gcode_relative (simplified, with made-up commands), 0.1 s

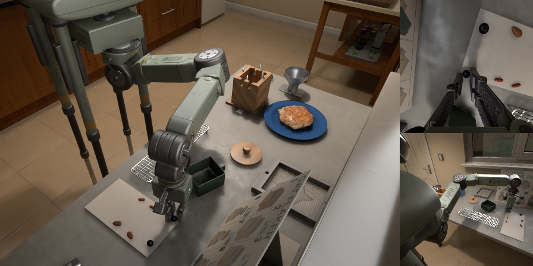R 735 -205 27, 0 0 -100, -89 -46 0, 14. Base. Camera 1089 -464 711, -53 52 -67, 69 72 1

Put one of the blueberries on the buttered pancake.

G91 G1 X0.0 Y0.0 Z4.7 A0.0 B0.0 C0.0 S11.4
